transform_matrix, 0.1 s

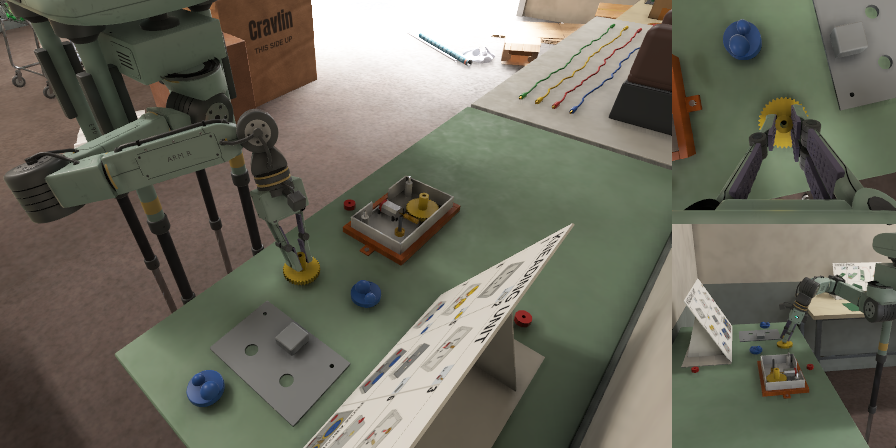R 617 -86 47, 38 -8 -92, -21 -98 0, 18. Base. Camera 1060 -445 622, -52 54 -66, 74 67 -3
matrix: 0.900 -0.213 0.381 0.617 -0.195 -0.977 -0.084 -0.086 0.391 0.001 -0.921 0.047; gripper: 0.018
base: 0.000 0.000 0.000

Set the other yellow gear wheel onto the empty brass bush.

matrix: 0.906 -0.179 0.384 0.623 -0.164 -0.984 -0.071 -0.070 0.391 0.001 -0.921 0.074; gripper: 0.010
